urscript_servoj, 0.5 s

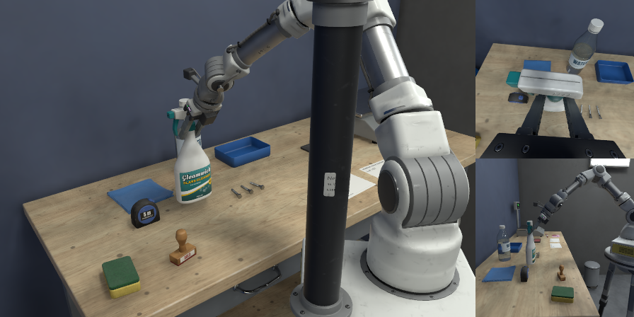R joints -17 40 42 98 102 -24 65, 474 479 229, 45 46 -77, 71 -71 0, 33. Torso joints 420. Camera -586 169 654, 90 15 -42, 16 -99 -3
servoj([-0.2945, 0.7059, 0.7354, 1.7182, 1.7755, -0.4166, 1.1287])
rq_move(151)
set_torso([0.420])

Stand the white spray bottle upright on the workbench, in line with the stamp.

servoj([-0.1232, 0.5094, 0.6841, 1.9965, 1.6552, -0.2116, 1.2491])
rq_move(255)
